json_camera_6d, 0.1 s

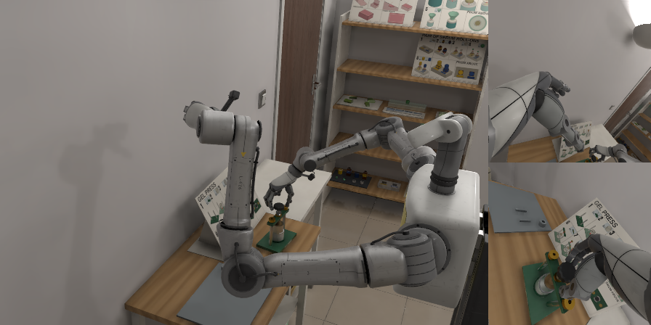R 148 179 2070, -1 89 46, -98 9 -20, 53, tips 13 16 134, 26 85 136, 7 85 136, -11 43 71. L -75 -123 1342, 38 6 92, 85 38 -37, 104, tips 9 10 133, 25 -112 135, 7 -113 135, -11 -113 131. Base. Camera 1252, 3 -90 -44
{"right": {"position": [0.148, 0.179, 2.070], "rotation": [0.219, 0.448, -0.867, -0.976, 0.087, -0.201], "gripper": 0.053, "thumb": [0.013, 0.016, 0.134], "index": [0.026, 0.085, 0.136], "middle": [0.007, 0.085, 0.136], "ring": [-0.011, 0.043, 0.071]}, "left": {"position": [-0.075, -0.123, 1.342], "rotation": [0.373, -0.923, -0.094, 0.848, 0.380, -0.370], "gripper": 0.104, "thumb": [0.009, 0.010, 0.133], "index": [0.025, -0.112, 0.135], "middle": [0.007, -0.113, 0.135], "ring": [-0.011, -0.113, 0.131]}, "base": [0.000, 0.000, 0.000]}

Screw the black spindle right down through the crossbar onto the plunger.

{"right": {"position": [0.146, 0.178, 2.069], "rotation": [0.506, 0.394, -0.767, -0.863, 0.218, -0.457], "gripper": 0.053, "thumb": [0.013, 0.017, 0.134], "index": [0.026, 0.085, 0.136], "middle": [0.007, 0.085, 0.136], "ring": [-0.011, 0.043, 0.071]}, "left": {"position": [-0.075, -0.123, 1.343], "rotation": [0.372, -0.923, -0.096, 0.848, 0.380, -0.370], "gripper": 0.104, "thumb": [0.009, 0.010, 0.133], "index": [0.025, -0.112, 0.135], "middle": [0.007, -0.113, 0.135], "ring": [-0.011, -0.113, 0.131]}, "base": [0.000, 0.000, 0.000]}
